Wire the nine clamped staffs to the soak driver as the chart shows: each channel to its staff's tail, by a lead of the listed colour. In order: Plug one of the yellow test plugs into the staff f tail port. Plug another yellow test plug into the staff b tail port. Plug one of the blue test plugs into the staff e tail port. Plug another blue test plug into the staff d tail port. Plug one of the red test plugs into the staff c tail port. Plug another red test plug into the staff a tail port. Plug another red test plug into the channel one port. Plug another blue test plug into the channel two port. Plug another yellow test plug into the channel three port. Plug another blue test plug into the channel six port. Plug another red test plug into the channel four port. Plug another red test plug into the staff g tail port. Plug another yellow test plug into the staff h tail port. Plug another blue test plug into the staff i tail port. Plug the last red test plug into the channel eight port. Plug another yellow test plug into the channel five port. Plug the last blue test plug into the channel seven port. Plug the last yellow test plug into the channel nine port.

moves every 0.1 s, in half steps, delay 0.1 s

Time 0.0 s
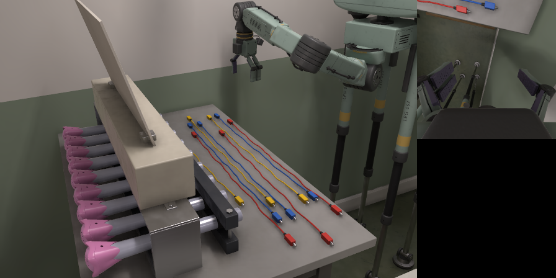C527 R528615606500600500444500583120e572575530

hold
B504501500
B514504500
B528508500
B541511501
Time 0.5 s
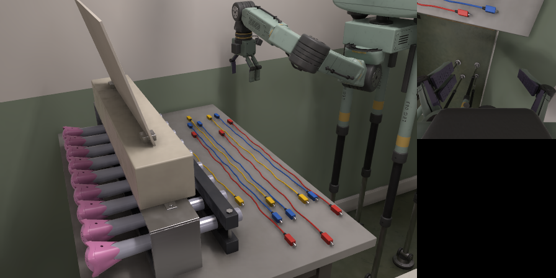C527 R525615602500600500444500583120e568575525

B551514501
B558515501
B560516501
B559516501
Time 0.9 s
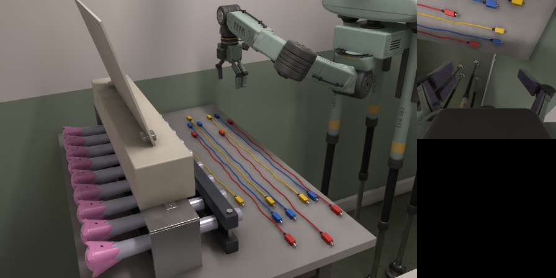C527 R509615583500600500443500582120e553575507

B552514501
B543511500
B531508500
B518505500
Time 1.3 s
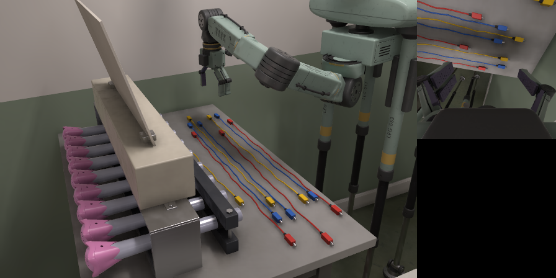C527 R496615568500600500443500582120e540575491

hold
hold
hold
hold
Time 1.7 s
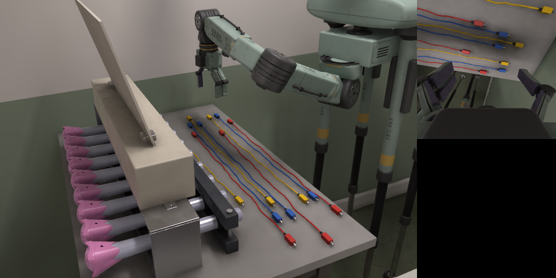C527 R496615567500600500443500582120e539575490

hold
hold
R508502476500492500460
R516504449500484500460
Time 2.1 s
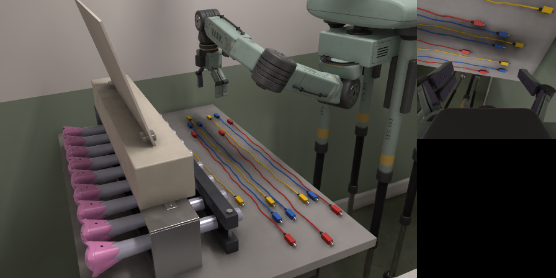C527 R496615565500600500442500581119e540575489

R525506419500474500460
R532508401500468500460
R535508393500466500460e588508431
R534508391500466500460e593508438
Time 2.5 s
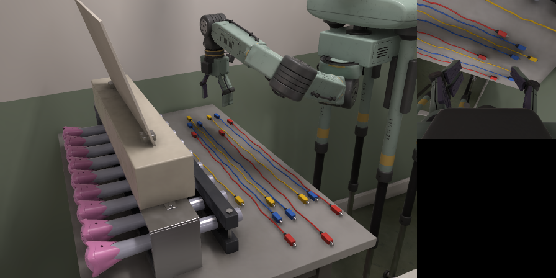C527 R502617546499600500426499567088e555577475

R535508395500466498460e590512446
R535508393500464498460e591516452
R534508391500464498460e592516458
R534508391498466498462e591518464
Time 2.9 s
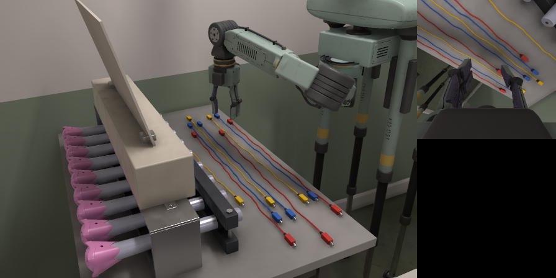C527 R509619523500600501411499546052e575581465

R533508395498466498500e587516473
R535508395498466498500e595496484
R535508395500466500500e599480496
R533508395500466500500e589490497
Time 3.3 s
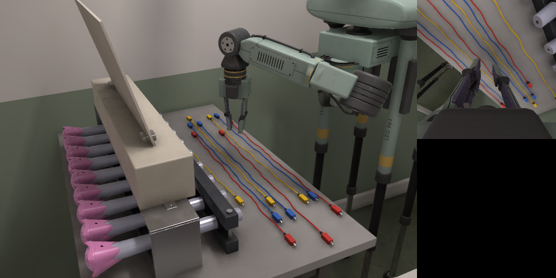C527 R517620500500600500402500522023e595581461

R533508395498466500500e573506498
R534510391498466498500e566514497
R534508391500466498500e561512500
R535508393500466500500e553508503
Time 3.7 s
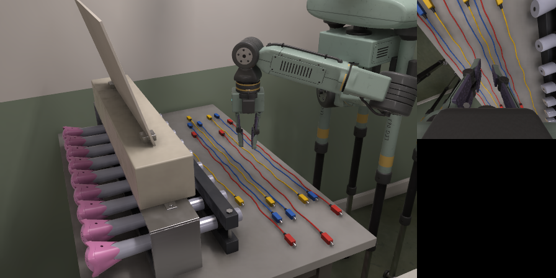C527 R524622478500600501400500497023e610583460

R535510393498464500500
R533514397498466500500
R531526406498466498500
R527542416498466498500e524516500
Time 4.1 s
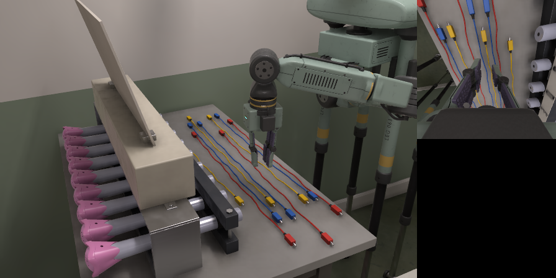C527 R531625456500600501404500472023e618586461

R516552449498472500500e518518499
R503548483498482500500e510516498
R498530500
R498512502500496500500
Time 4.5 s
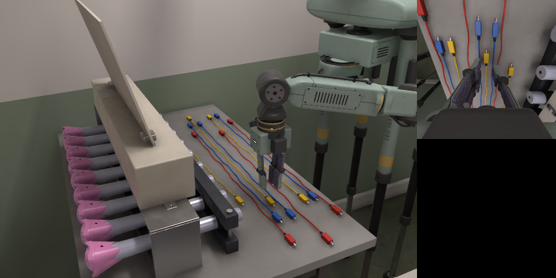C527 R533635449500600500409500458023e621589460

hold
R500500500500500500500
hold
hold
R500512500
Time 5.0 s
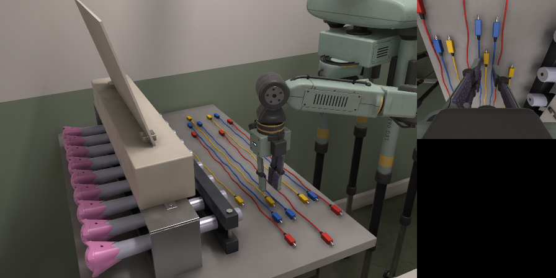C527 R533635449500600500409500458023e621590460

R502526502500502500500
R502536502
R502538500500502500500
R500534500
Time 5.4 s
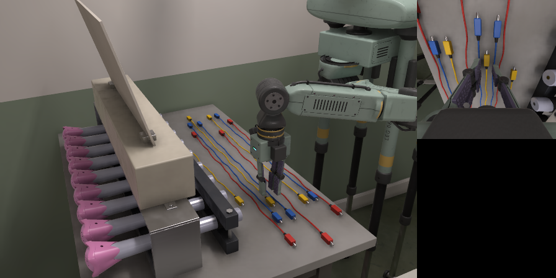C527 R533641449500600500409500459023e622593460

R500526500
hold
R500504500
R500502500500500500477
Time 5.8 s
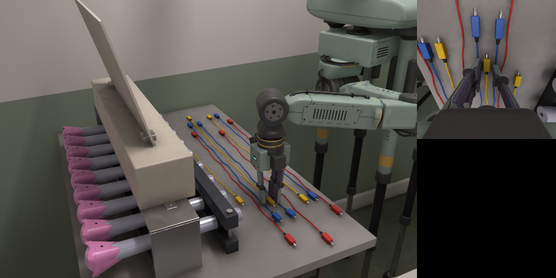C527 R533645449500600500409500459023e622595459

R500502500
hold
hold
hold
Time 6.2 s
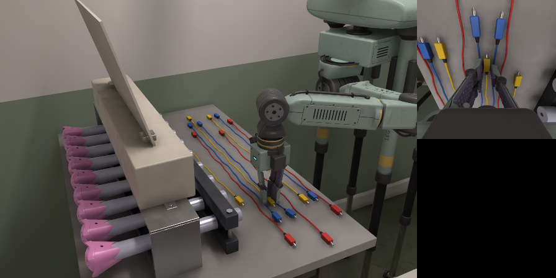C527 R533645449500600500409500459013e622595459

hold
hold
hold
R498478502500502500500
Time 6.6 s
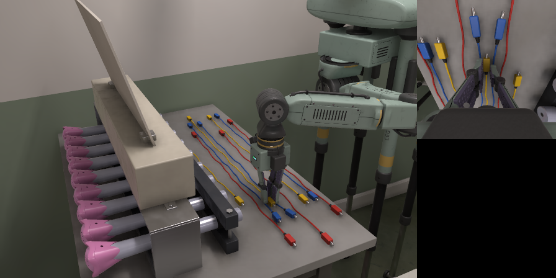C527 R533645449500600500409500459012e622595459

R497452507500506500500e497472505
R494430513500518500500e491462506
R493426521500530500500e487466504
R490434536500536500500e486476502
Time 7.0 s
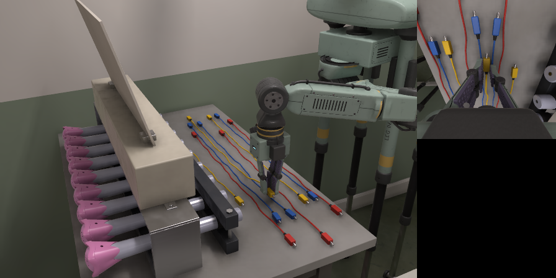C527 R532634451500600500405500468012e621589460

R489448553500538500500e487474504
R487468569500538500500e489460510
R485484580500538500500e488460510
R481496580502538500500e480482501
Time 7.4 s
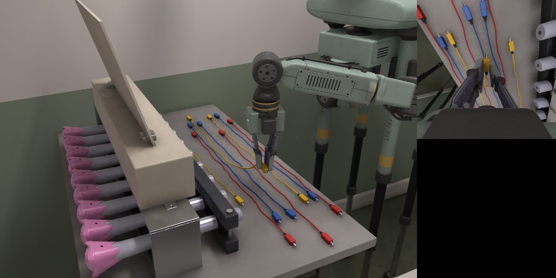C527 R530625463500600499400500494012e618582462

R477500581502540500500e469496495
R475500579502538500500e463498494
R471500582500538500500
R469500578500538500500
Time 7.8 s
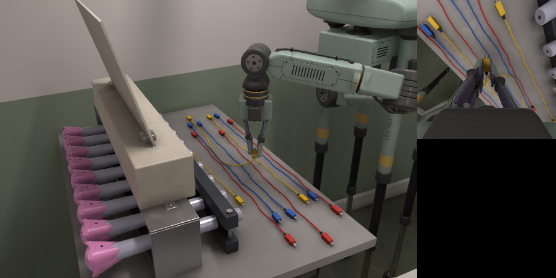C527 R525624480500600500403500522012e610581461

R466500577502538500500
R462500577502538500500
R459500572500538502500e436494503
R454500566500538502500e430492508
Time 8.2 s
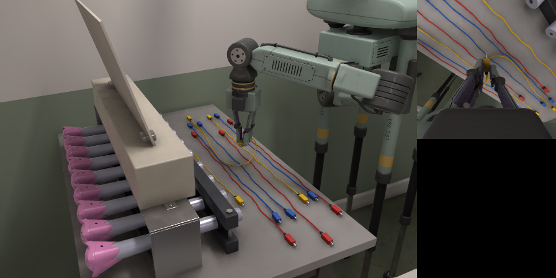C527 R518624497500600499413501548012e597580461

R445498562502538500500
R436500555502538500500
R433504546500536502500
R427508539500538502500
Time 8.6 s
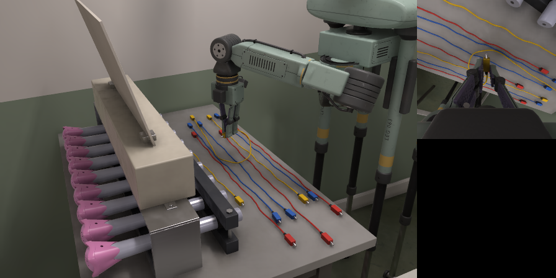C527 R506624509500600500430500571012e579581463

R426514531500538502500e424510521
R426528520500538500500e431514522
R435538509498534502500
R447538501500524502500
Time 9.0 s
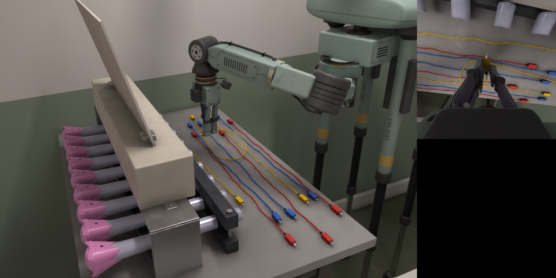C527 R491629515501600500452500588012e564584468

R461532496500514502500
R479518497
R494506499
hold
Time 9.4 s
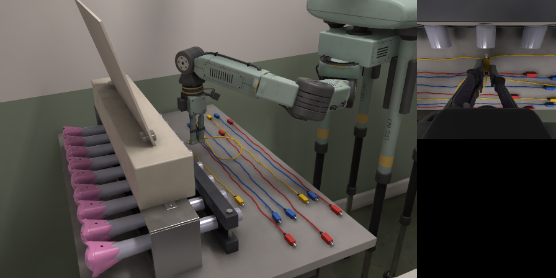C527 R484634515500600500460500592012e560587469

hold
hold
R498500498500498500500
R493500495500496500500
R491500493500496500500
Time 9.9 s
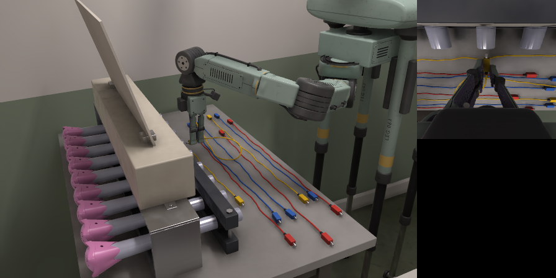C527 R483634515500600500459500591012e560587469

R491500493
R491500495
R489500496
R489500494
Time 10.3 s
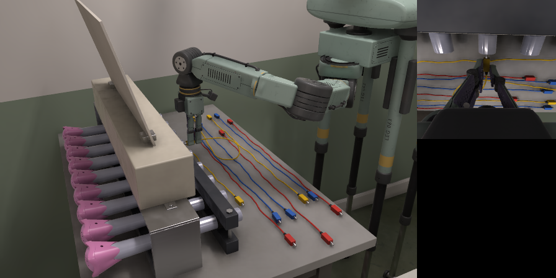C527 R481634514500600500458500591012e559588470

R487500492
R485500492
R482500491
R480500491
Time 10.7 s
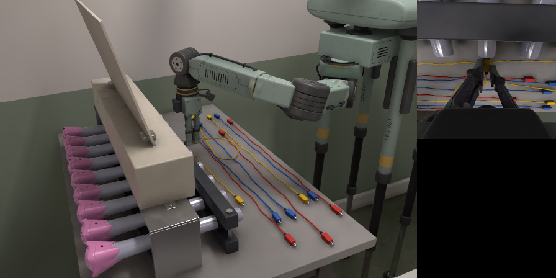C527 R480634513501600501458500591012e557588470

R484500490
R478500489
R498502500500500500500
R500502500499500504500
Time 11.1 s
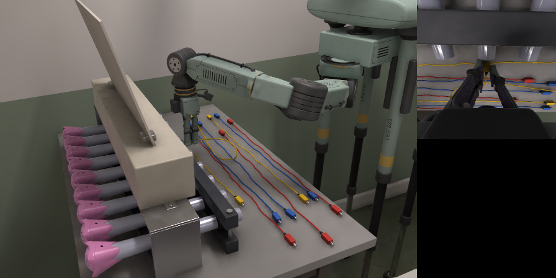C527 R479634513503600501458500591012e556588471

R500502500499500504500
R498500498
hold
hold
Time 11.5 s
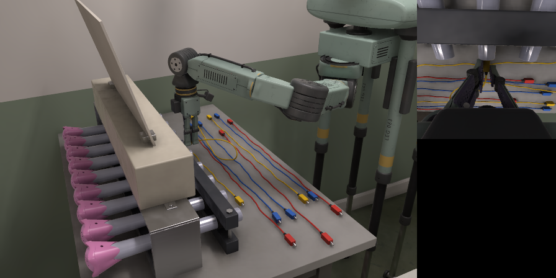C527 R479634513501600500458500591012e557588470

R500500500498500502500
R502500502
hold
hold
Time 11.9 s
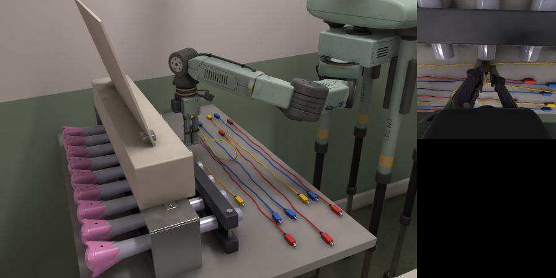C527 R479634513500600500458500591012e557588470

R502498500500500500511
hold
hold
hold
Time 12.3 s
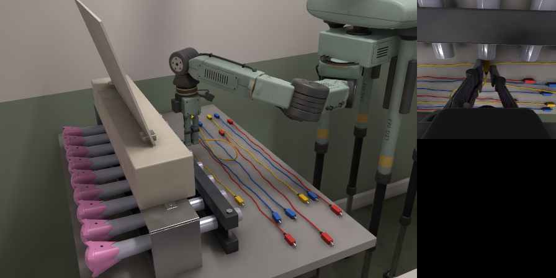C527 R480634513500600500458500591020e558588470

hold
hold
R507488503
R517464507
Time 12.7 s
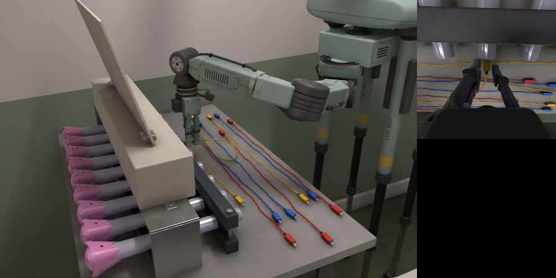C527 R480633513500600500458500591023e558588470

R526452500500490500500
R531458481500476500500e535474490
R532474460500466500500e546478484
R532486450502462500500e548488482
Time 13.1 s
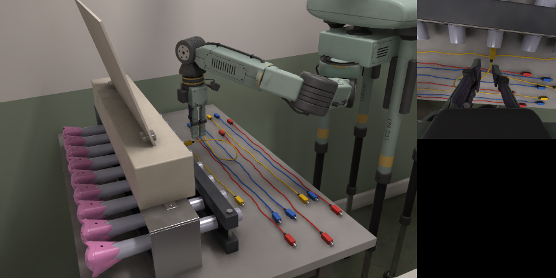C527 R486625510500600499445500584023e564583468

R529492444502460500500e548494482
R527498445500460500500e546494484
R527500445500460498500e544494486
R527500445500460498500e543494489
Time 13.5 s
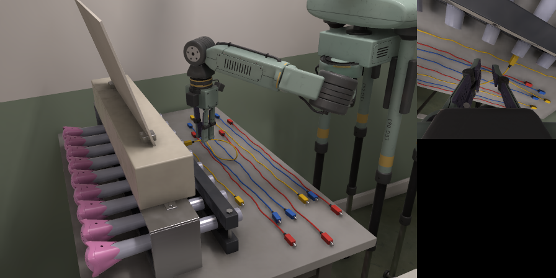C527 R492624498500600500423500564023e574582464

R525500443500460500500e543496489
R525500443500460500500e543496491
R527500443500460500500e541498491
R527500443500460500500e539496493
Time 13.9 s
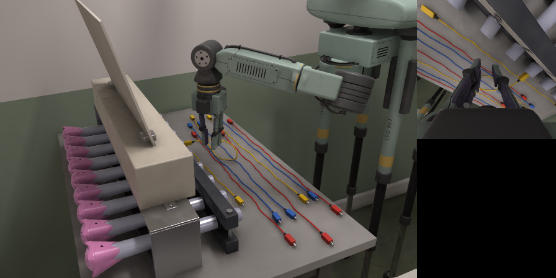C527 R498624486500600500408499539023e583581462

R527500443500462500500e538492496
R527500443500460500500
R527500443500460500500
R525500445500462498500
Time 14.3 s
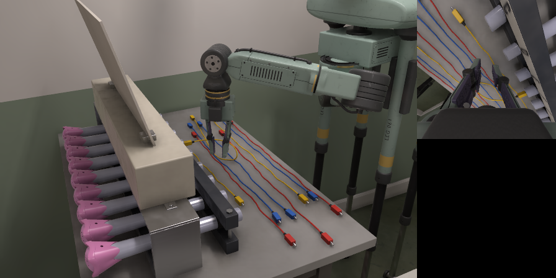C527 R503624474499600501401499511023e592580461

R525500443500460498500
R525500443498460500500
R527502443498460500500e533494501
R527506443500460500500e529494501
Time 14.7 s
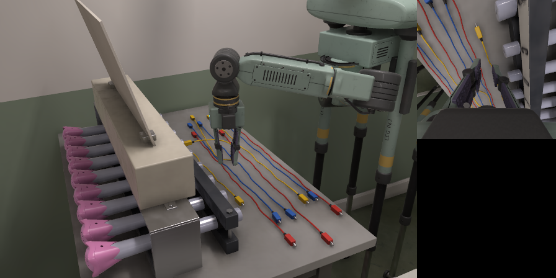C527 R509624462500600500402500482023e598580461

R526514447500462500500e526500500
R522526452498464500500e524506498
R516538465498474500500
R509550482500486500500
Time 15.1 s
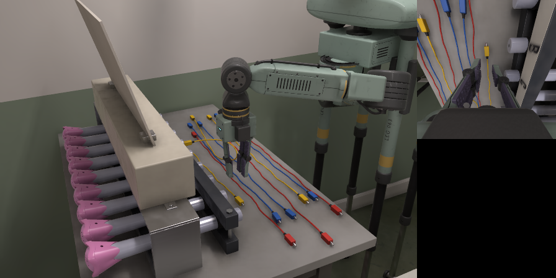C527 R513629452499600500409499458023e603581460

R502542498
R500522500
hold
R500500500
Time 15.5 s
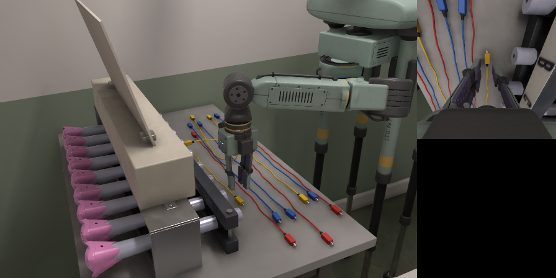C527 R514635451500600500410500456023e603584460

hold
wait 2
R500512500
R498526498
R498538498500498498500
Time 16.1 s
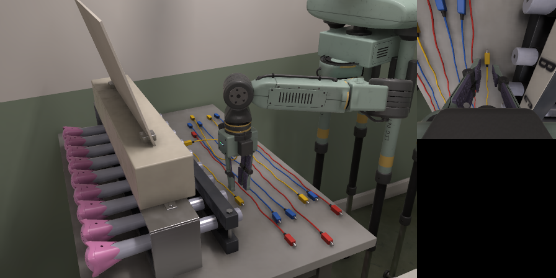C527 R513637451500600500410500456023e603586459

R498538498e497510496
R498534500
R500526500
R500514500
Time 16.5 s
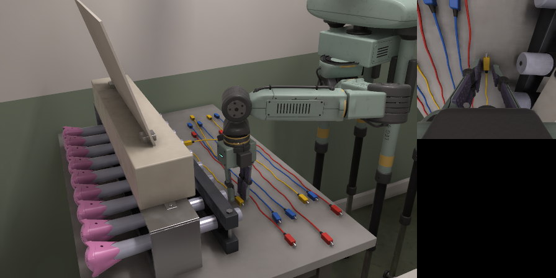C527 R513644451501600500410500456023e603588458

R500504500
hold
R500500500500500500477
hold
hold
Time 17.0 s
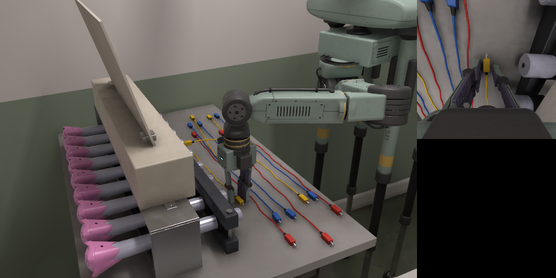C527 R513645451500600500410500455021e603588458

hold
hold
hold
hold
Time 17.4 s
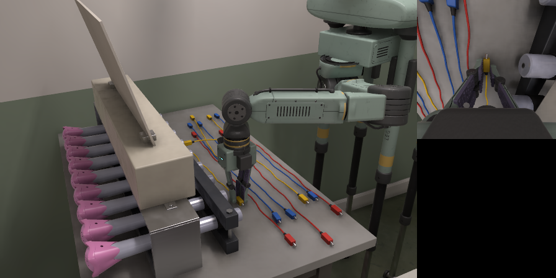C527 R513645451500600500410500455012e603588458

hold
R498476502500502500500
R497456507500506500500
R497456507500518500500
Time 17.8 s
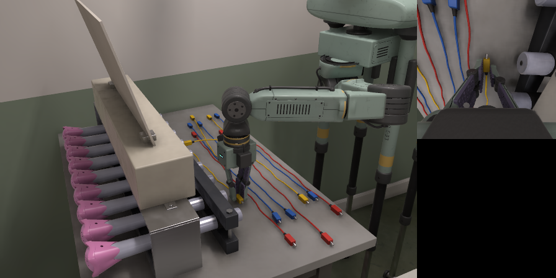C527 R513640452500600500410500457012e603586459

R499470504500532500500
R498476502500538500500e498492502
R498478502500538500500e496492503
R498476502500538500500e496494503
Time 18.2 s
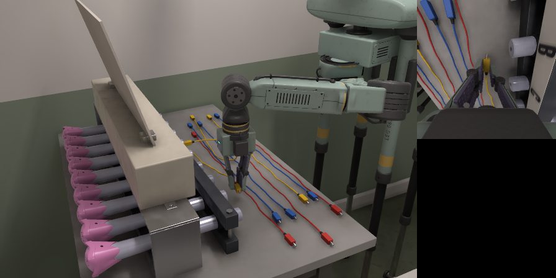C527 R513635452500600500402500481012e602585459

R500474502500538500500e498494502
R504474501500538500500
R506476501500538500500
R510480498500538500500
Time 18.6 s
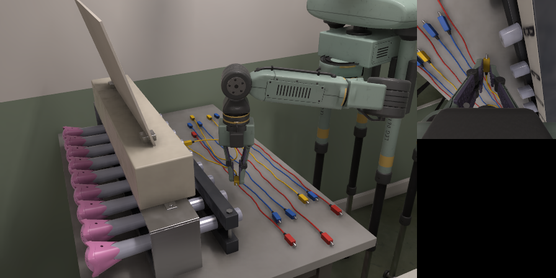C527 R513629453500600500400500509012e602584459

R513480496500540500500
R515482493500538500500
R519486493500538498500e510498500
R521494490500538500500e514502500
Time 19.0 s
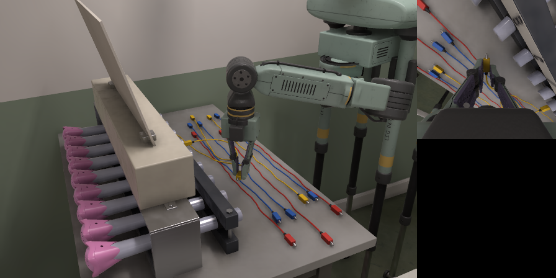C527 R516625452500600500407500537012e604585459

R520498488500538500500e518506499
R520504487500538500500e516512497
R516508485500538498500e512510498
R510514484500538500500e509492503
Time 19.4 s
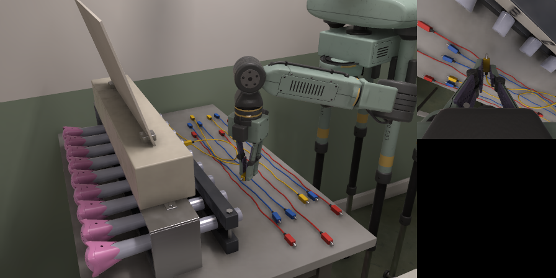C527 R520626449500600500421500561012e608587459

R499516484500540500500e503488504
R494516487500540500500e498500500
R486518490500538500500e487512496
R484518490500538500500e485516494
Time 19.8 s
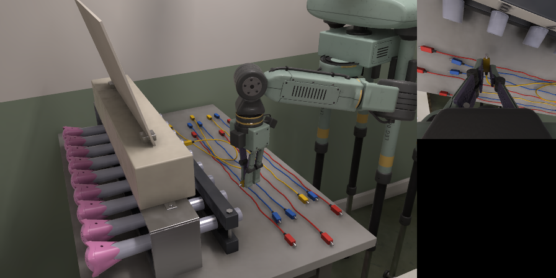C527 R519629446500600500442500581012e607586459

R484518490500536500500e485518494
R482518489498526500500e485514496
R480520491500514500500e483512497
R487514494500506500500
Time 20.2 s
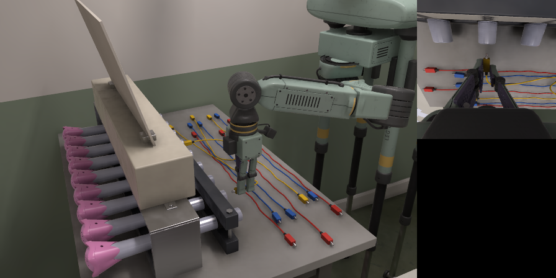C527 R515633444500600500459500591012e603590458

hold
hold
hold
hold
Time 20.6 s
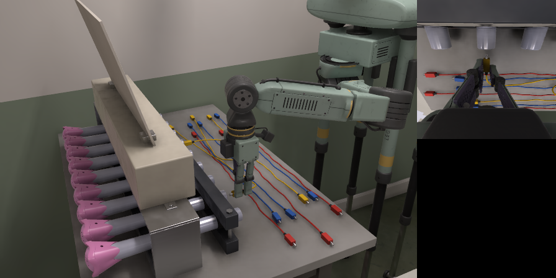C527 R515634443500600500460500591012e603590458

hold
R495498497
R491498495500498500500
R489500494
R491500495
R491500495
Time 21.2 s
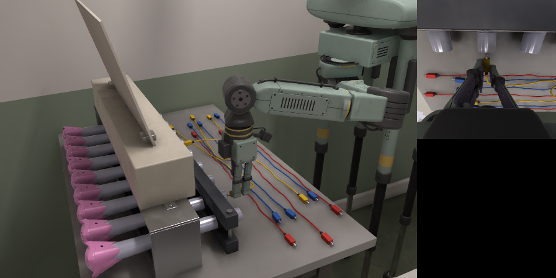C527 R513634442500600500459500591012e601590458

R489500496
R487500494
R485500494
R485500492
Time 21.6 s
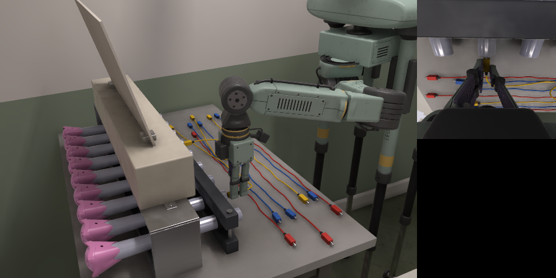C527 R512634442501600501459500591012e598590458

R482500491
R480500491
R480500491
R476500490
